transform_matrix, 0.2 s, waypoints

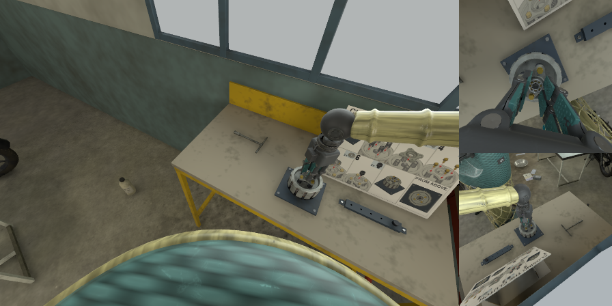R 565 -220 136, 1 -1 -100, -92 -40 -1, 25. Base. Camera 126 11 729, 63 10 -77, 15 -99 0
matrix: 0.396 -0.918 0.013 0.565 -0.918 -0.396 -0.007 -0.220 0.011 -0.009 -1.000 0.136; gripper: 0.025
base: 0.000 0.000 0.000

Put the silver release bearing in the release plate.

matrix: 0.396 -0.918 0.013 0.565 -0.918 -0.396 -0.007 -0.219 0.011 -0.009 -1.000 0.131; gripper: 0.016
